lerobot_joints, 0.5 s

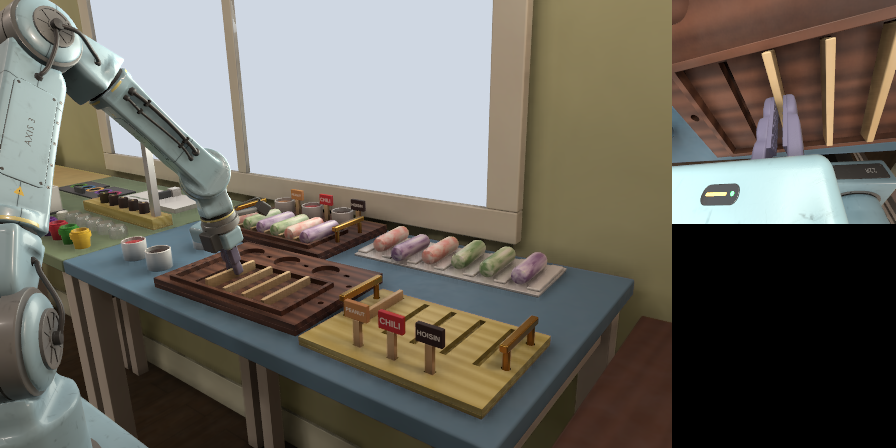R joints -52 36 -40 116 33 31 154, 520 173 40, 24 1 -97, 5 -100 0, 7. Torso joints 487. Base. Camera -89 -627 415, 72 63 -29, 65 -76 -5
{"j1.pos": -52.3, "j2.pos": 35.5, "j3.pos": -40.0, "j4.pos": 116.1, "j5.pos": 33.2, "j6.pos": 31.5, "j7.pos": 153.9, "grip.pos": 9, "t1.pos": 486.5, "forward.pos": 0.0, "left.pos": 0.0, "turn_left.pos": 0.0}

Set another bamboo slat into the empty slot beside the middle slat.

{"j1.pos": -52.1, "j2.pos": 35.3, "j3.pos": -39.2, "j4.pos": 117.2, "j5.pos": 35.4, "j6.pos": 28.4, "j7.pos": 153.5, "grip.pos": 0, "t1.pos": 486.5, "forward.pos": 0.0, "left.pos": 0.1, "turn_left.pos": 0.0}
